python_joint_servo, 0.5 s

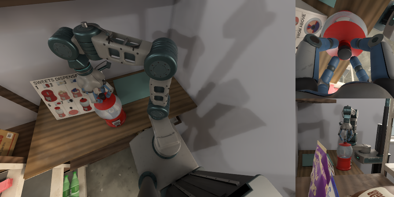R joints 8 -63 -4 95 -16 89 -87, 376 238 290, -1 0 -100, -93 36 1, 43, tips 0 -31 158, 30 0 157, 0 31 157, -31 0 158. Torso joints 585. Base. Camera 6 135 705, 51 -22 -83, -39 -92 0
arm.servo_j([0.133, -1.106, -0.075, 1.665, -0.276, 1.553, -1.523])
arm.gripper.move(0.043)
arm.move_thumb(0.000, -0.031, 0.158)
arm.move_index(0.030, 0.000, 0.157)
arm.move_middle(0.000, 0.031, 0.157)
arm.move_ring(-0.031, 0.000, 0.158)
torso.move(0.585)
base.move(0.000, 0.000, 0.000)

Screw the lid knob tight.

arm.servo_j([0.223, -1.214, -0.020, 1.611, -0.294, 1.553, -2.308])
arm.gripper.move(0.042)
